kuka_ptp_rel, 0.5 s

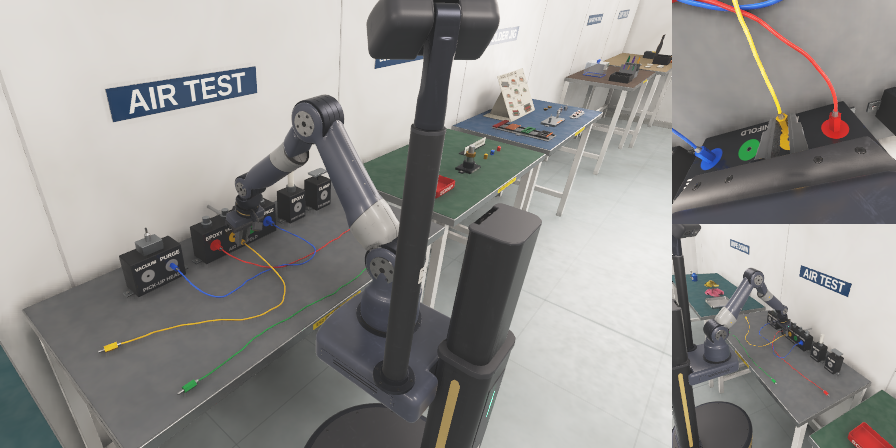R joints -4 45 85 -2 33 7, 604 35 63, 31 0 -95, 1 100 0, 14. Torso joints 526. Base. Camera -366 724 800, 56 -66 -50, -75 -66 3

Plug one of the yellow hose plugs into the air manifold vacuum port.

PTP_REL {A1 0.32, A2 2.08, A3 -4.07, A4 0.21, A5 1.29, A6 -0.57}
GRIP(0.3)
